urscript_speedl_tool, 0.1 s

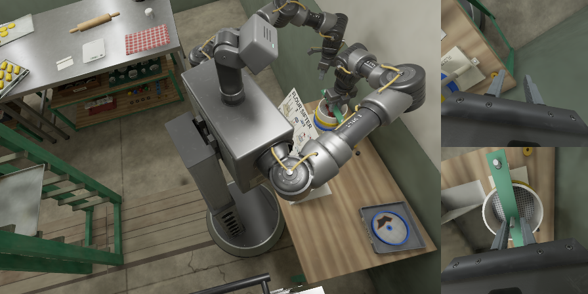R 357 958 673, 0 100 0, 97 0 23, 25. L 367 1021 929, 0 100 0, 53 0 85, 40. Base. Camera 1154, -13 87 47, 99 15 0

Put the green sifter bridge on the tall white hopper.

speedl(in_tool([0.000, 0.000, 0.000, 0.00, -0.03, -0.01]), a=5) # right
rq_move(162) # right
speedl(in_tool([0.000, 0.000, 0.000, 0.00, 0.00, 0.00]), a=5) # left
rq_move(163) # left
set_base([0.000, 0.000, 0.00])
